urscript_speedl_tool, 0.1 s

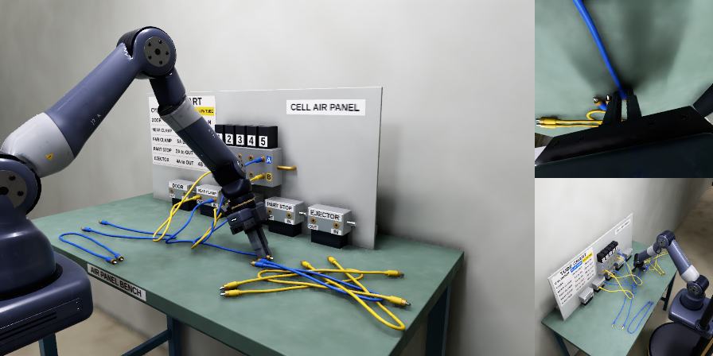R -11 375 915, 38 89 -24, 52 0 85, 11. Base. Camera 390, 0 20 98, 100 1 0

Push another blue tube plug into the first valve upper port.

speedl(in_tool([-0.021, -0.004, -0.051, 0.00, 0.00, 0.00]), a=5)
rq_move(255)
set_base([0.000, 0.000, 0.00])
